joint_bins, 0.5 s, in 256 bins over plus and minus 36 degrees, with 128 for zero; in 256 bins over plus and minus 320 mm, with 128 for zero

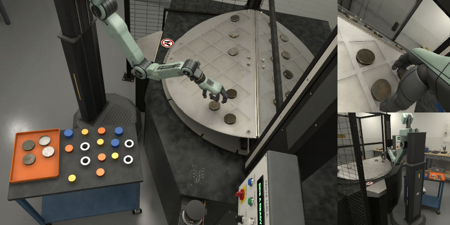R joints 9 35 95 10 -80 -6, 794 -49 1020, 23 6 -97, 97 2 23, 90, tips 20 2 149, 30 111 150, 8 111 150, -13 48 80. Torso joints 624. Base. Camera 842 -1142 2292, -15 56 -81, 92 39 9

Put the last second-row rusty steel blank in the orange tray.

126 121 111 126 152 127 165 128 131 128 128 126 128 128 125 128 128 128 128 128 128 128 128
